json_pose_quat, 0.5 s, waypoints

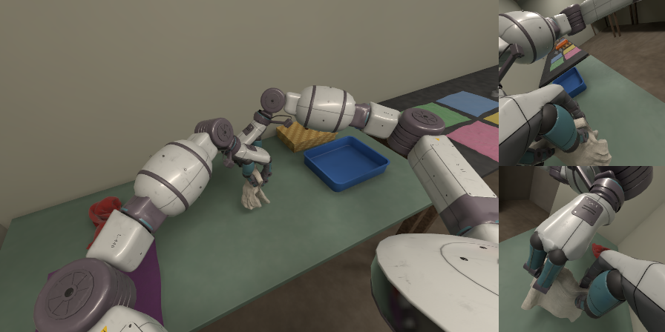R 821 -130 198, 1 0 -100, 18 98 0, 0, tips 23 49 152, 30 68 154, 6 67 152. L 726 -102 198, 0 0 -100, 17 99 0, 0, tips 23 -50 152, 31 -70 154, 6 -70 153. Base. Camera 241 233 773, 64 -41 -65, -57 -82 -5
{"right": {"position": [0.821, -0.130, 0.198], "rotation": [0.003, 0.088, 0.996, 0.001], "gripper": 0.000, "thumb": [0.023, 0.049, 0.152], "index": [0.030, 0.068, 0.154], "middle": [0.006, 0.067, 0.152]}, "left": {"position": [0.726, -0.102, 0.198], "rotation": [0.000, -0.087, -0.996, 0.000], "gripper": 0.000, "thumb": [0.023, -0.050, 0.152], "index": [0.031, -0.070, 0.154], "middle": [0.006, -0.070, 0.153]}, "base": [0.000, 0.000, 0.000]}

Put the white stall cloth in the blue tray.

{"right": {"position": [0.824, -0.141, 0.222], "rotation": [0.004, 0.089, 0.996, -0.003], "thumb": [0.024, 0.067, 0.144], "index": [0.030, 0.053, 0.148], "middle": [0.006, 0.064, 0.151]}, "left": {"position": [0.729, -0.113, 0.222], "thumb": [0.024, -0.068, 0.145], "index": [0.030, -0.057, 0.149], "middle": [0.007, -0.065, 0.151]}}
